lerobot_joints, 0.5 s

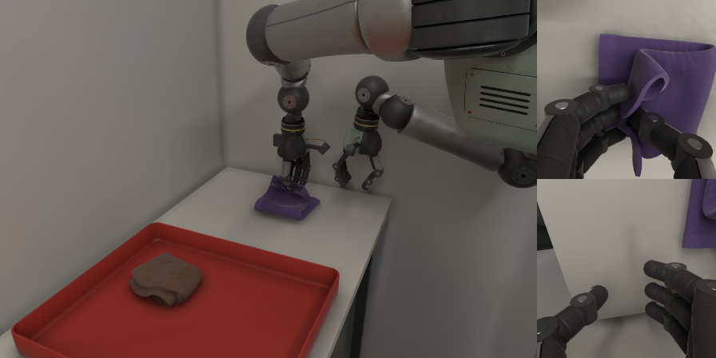R joints 3 9 -24 115 22 -111 -17, 449 -148 878, 8 1 -100, 93 35 8, 35, tips 0 -27 145, 23 25 147, 0 25 146, -23 25 146. L joints 80 -5 -108 54 -68 2 78, 576 -47 856, 1 -3 -100, -30 95 -4, 5, tips 0 10 144, 23 -6 145, 0 -12 147, -23 -6 145. Torso joints 819. Base. Camera -138 696 1357, 67 -61 -43, -68 -74 0
{"right_j1.pos": 2.9, "right_j2.pos": 8.7, "right_j3.pos": -24.0, "right_j4.pos": 115.3, "right_j5.pos": 22.2, "right_j6.pos": -111.0, "right_j7.pos": -17.0, "right_grip.pos": 28, "right_thumb_x.pos": 0.0, "right_thumb_y.pos": -27.3, "right_thumb_z.pos": 144.7, "right_index_x.pos": 23.0, "right_index_y.pos": 25.1, "right_index_z.pos": 146.7, "right_middle_x.pos": 0.0, "right_middle_y.pos": 25.5, "right_middle_z.pos": 146.4, "right_ring_x.pos": -23.0, "right_ring_y.pos": 25.2, "right_ring_z.pos": 146.4, "left_j1.pos": 79.8, "left_j2.pos": -4.9, "left_j3.pos": -108.3, "left_j4.pos": 53.8, "left_j5.pos": -67.7, "left_j6.pos": 2.0, "left_j7.pos": 78.3, "left_grip.pos": 4, "left_thumb_x.pos": 0.0, "left_thumb_y.pos": 10.2, "left_thumb_z.pos": 143.8, "left_index_x.pos": 23.0, "left_index_y.pos": -5.9, "left_index_z.pos": 144.7, "left_middle_x.pos": 0.0, "left_middle_y.pos": -12.3, "left_middle_z.pos": 146.5, "left_ring_x.pos": -23.0, "left_ring_y.pos": -5.5, "left_ring_z.pos": 144.7, "t1.pos": 819.0, "forward.pos": 0.0, "left.pos": 0.0, "turn_left.pos": 0.0}

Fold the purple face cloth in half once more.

{"right_j1.pos": 2.9, "right_j2.pos": 8.7, "right_j3.pos": -24.0, "right_j4.pos": 115.3, "right_j5.pos": 22.2, "right_j6.pos": -111.0, "right_j7.pos": -17.0, "right_grip.pos": 28, "right_thumb_x.pos": 0.0, "right_thumb_y.pos": -27.4, "right_thumb_z.pos": 144.6, "right_index_x.pos": 23.0, "right_index_y.pos": 25.3, "right_index_z.pos": 146.7, "right_middle_x.pos": 0.0, "right_middle_y.pos": 26.1, "right_middle_z.pos": 146.5, "right_ring_x.pos": -23.0, "right_ring_y.pos": 25.3, "right_ring_z.pos": 146.3, "left_j1.pos": 79.0, "left_j2.pos": -7.2, "left_j3.pos": -109.0, "left_j4.pos": 50.1, "left_j5.pos": -67.3, "left_j6.pos": 2.7, "left_j7.pos": 77.3, "left_grip.pos": 0, "left_thumb_x.pos": 0.0, "left_thumb_y.pos": 2.6, "left_thumb_z.pos": 140.2, "left_index_x.pos": 23.0, "left_index_y.pos": -5.2, "left_index_z.pos": 144.0, "left_middle_x.pos": 0.0, "left_middle_y.pos": -5.7, "left_middle_z.pos": 144.5, "left_ring_x.pos": -23.0, "left_ring_y.pos": -4.9, "left_ring_z.pos": 144.3, "t1.pos": 819.1, "forward.pos": 0.0, "left.pos": 0.0, "turn_left.pos": 0.0}
